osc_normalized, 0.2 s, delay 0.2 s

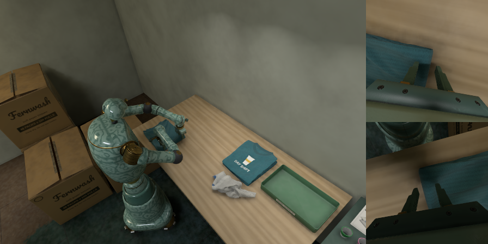R 331 33 57, -1 14 -99, -4 99 14, 42. L 518 40 55, -1 15 -99, 4 -99 -15, 42. Base. Camera -8 -1211 1428, 31 68 -67, 84 -52 -14

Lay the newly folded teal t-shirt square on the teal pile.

[-0.007, -0.001, -0.075, 0.000, 0.000, 0.000, 0.23, -0.009, 0.004, -0.070, 0.000, 0.000, 0.000, 0.24, 0.000, 0.000, 0.000]
